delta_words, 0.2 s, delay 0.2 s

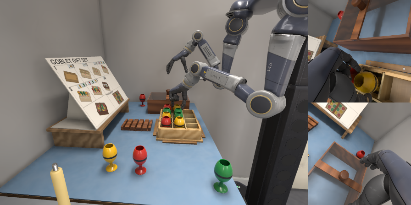R 149 111 986, 0 100 0, -100 0 9, 96, tips 15 -12 123, 21 106 124, 4 106 125, -13 107 122, -28 104 102. L 126 276 795, -11 99 -10, 64 -1 -77, 34, tips 15 -12 124, 15 -78 126, 7 -44 66, -10 -42 59, -22 -41 54. Base. Camera 364, 0 30 95, 100 1 0

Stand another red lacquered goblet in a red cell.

R right 0t500500500 L left 11 up 48 near 23 ccw 3 open 7t500504500i500493500m499501508r500502505l500500503 B500500500
